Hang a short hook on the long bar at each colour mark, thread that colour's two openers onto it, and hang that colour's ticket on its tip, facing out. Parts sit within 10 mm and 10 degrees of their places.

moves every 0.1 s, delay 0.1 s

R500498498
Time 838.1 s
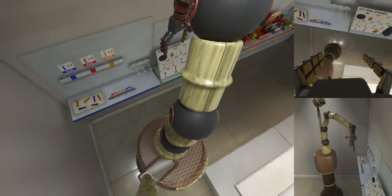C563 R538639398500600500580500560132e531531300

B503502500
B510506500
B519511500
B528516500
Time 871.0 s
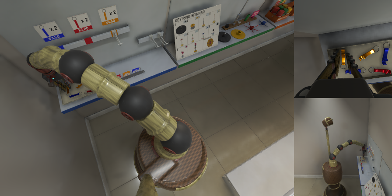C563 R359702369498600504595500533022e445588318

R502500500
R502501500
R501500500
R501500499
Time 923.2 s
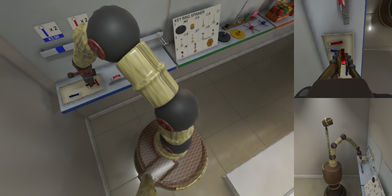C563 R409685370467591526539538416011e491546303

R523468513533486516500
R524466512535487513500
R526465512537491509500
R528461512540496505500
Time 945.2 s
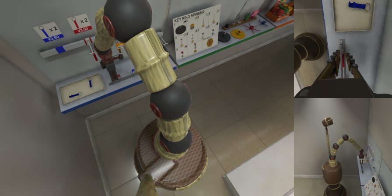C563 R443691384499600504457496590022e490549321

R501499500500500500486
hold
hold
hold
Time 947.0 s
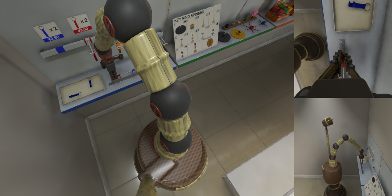C563 R443691384499600504457496590009e491549321

R501473498
R502468496
R501458491
R501450485499500500500
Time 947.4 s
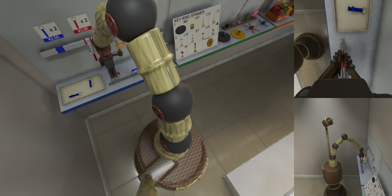C563 R443681383499600504457496590009e495543315

R496443482
R492441482498500499500
R484440488497500499500
R478441494497500499500
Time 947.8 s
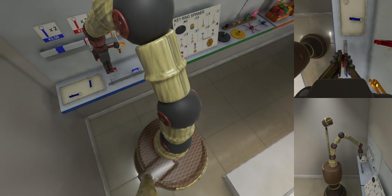C563 R440658377499600503457497590009e500536305

R473443499498500499500
R472447502498500499500
R473455506
R477465509
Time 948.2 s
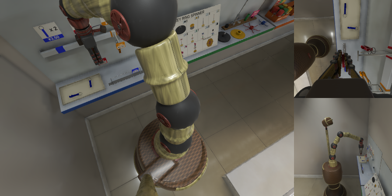C563 R430636377500600501457500590009e498535304

R483477509
R490486507
R496493503
hold
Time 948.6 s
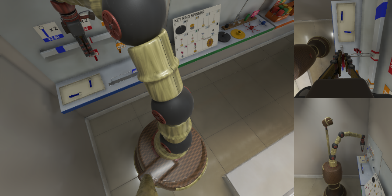C563 R423628380501600500457500590009e495537306

hold
R501499500
hold
hold
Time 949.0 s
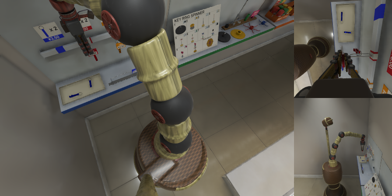C563 R423628380500600500457500590009e495537306

hold
R502499500
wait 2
R501498500
hold
R501498501
R501499503501500501500
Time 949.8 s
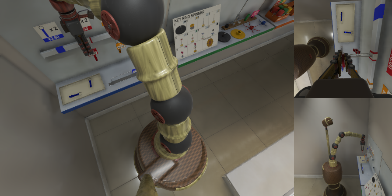C563 R423628380500600500457500590009e495537306

R500500505
R500500505
R500500505
R500501505
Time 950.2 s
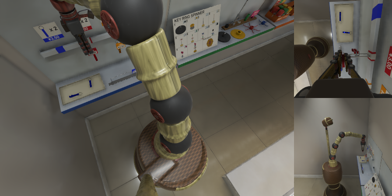C563 R422629383500600501457499590009e494537307

R500502504
R501502502
R501503501
R502504500
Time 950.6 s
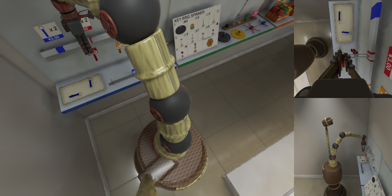C563 R422630384500600501457499590009e494538308

R502504500
R502504500
R501504500
R501504499
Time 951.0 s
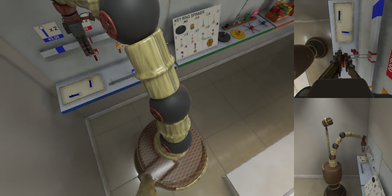C563 R422633384500600501457499590009e493539309

R501504499
R502504500
R502504500
R502504500
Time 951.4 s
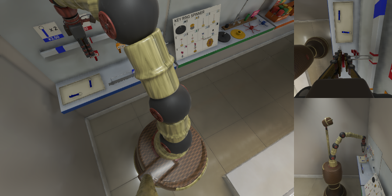C563 R422635384500600501457499590009e493539309

R501503500
hold
R501498500
hold
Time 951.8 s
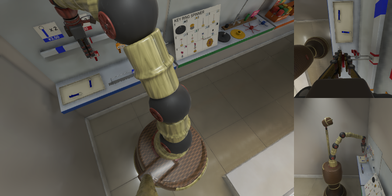C563 R421635384500600501457499590009e492539309

R502499500
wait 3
R501499500
R501499501500500500513
hold
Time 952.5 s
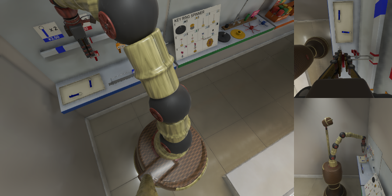C563 R421635384500600501457499590009e492539309

hold
hold
hold
hold
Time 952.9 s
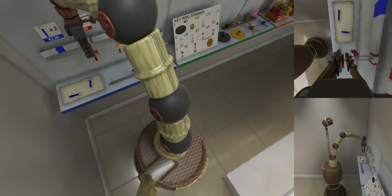C563 R422635384500600501457499590022e493539309

R502496499
R502491499
R502484500
R508480505500503500500
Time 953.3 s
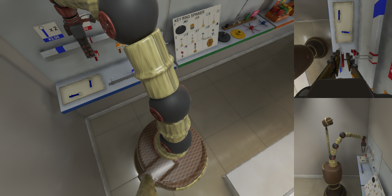C563 R422633384500600501457499590022e493539309

R517480511499507500500
R532484521499513500500
R544489530499518500506
R551493535499521500500
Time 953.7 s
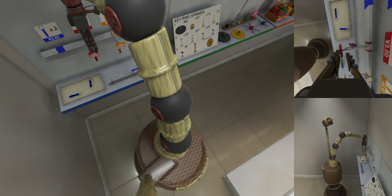C563 R433626392500600500472500596022e498537311

R553495537499523500500
R553497537500523499500
R553500537500523499500
R553504536500523499500
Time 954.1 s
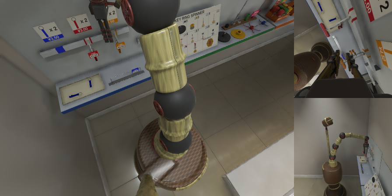C563 R453626407499600499504501600028e504538316

R554508536500523498500
R554512535500523498500
R553516533501523499500
R552519531501522499500
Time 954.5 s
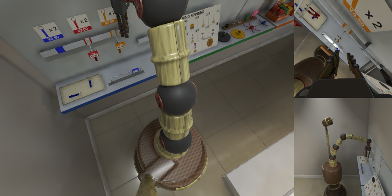C564 R478632423500600498540502592028e510541324

R552520531501522499500
R551521531501522499500
R551522531502522499500
R551523530502521499500
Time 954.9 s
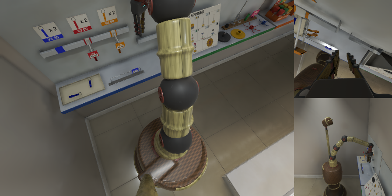C564 R496640434500600499563501577028e516546334

R550524530502521500500
R548524529501520500500
R546523528501519500500
R539519524502517500500
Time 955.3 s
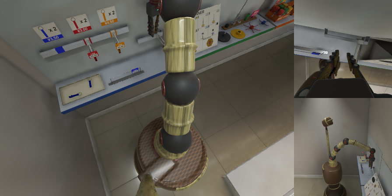C564 R516650446499600499583501556028e523554345

R531515519502513500500
R521509512501509499500
R513505506501505499500
R505501502
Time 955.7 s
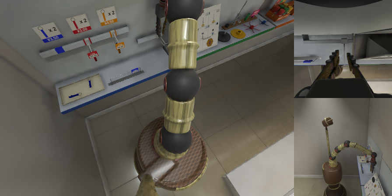C564 R526656452499600500590501544028e527559350

R501499499501501500500
hold
R500498499
hold
hold
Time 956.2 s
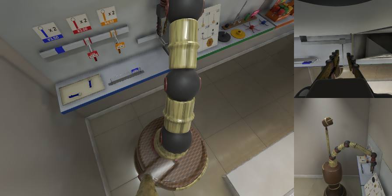C564 R526656453499600501590500543028e528559350

R499498498
R499497497
R499497497
hold
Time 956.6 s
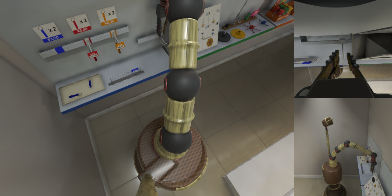C564 R526656453499600501590500543028e527559349

hold
R499506499
R499514500
R499522500
R500524500
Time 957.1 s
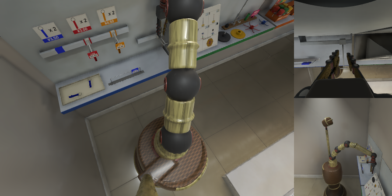C564 R526661453499600501590500543028e527561351

R500525499
R500523499
R499519499
R499514498
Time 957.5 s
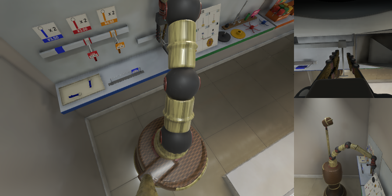C564 R526670453499600501590500543028e527564354

R500506498
hold
hold
R500498499500500499472
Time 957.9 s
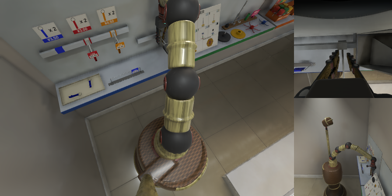C564 R526674453499600501590500543028e527565354

hold
R499499499
hold
hold
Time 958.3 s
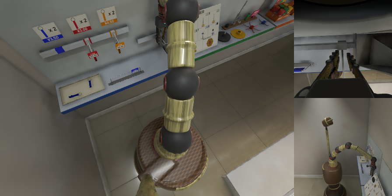C564 R526674453500600501590500543028e527565354

hold
hold
hold
hold
hold
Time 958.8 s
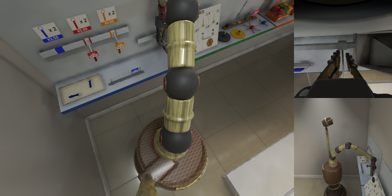C564 R526674453500600501590500543012e527565354

hold
hold
hold
hold
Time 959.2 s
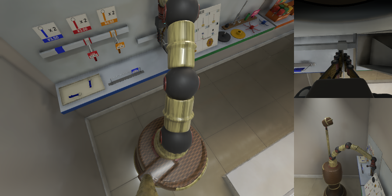C564 R526674453500600501590500543003e527565354

hold
hold
R500490498
R500481498
R500472498
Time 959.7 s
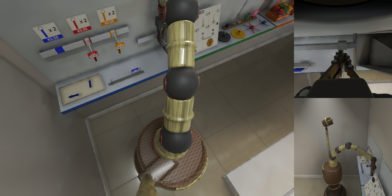C564 R526672453500600501590500543003e527564353

R498468497
R489465490
R477464480
R465465469500500499500
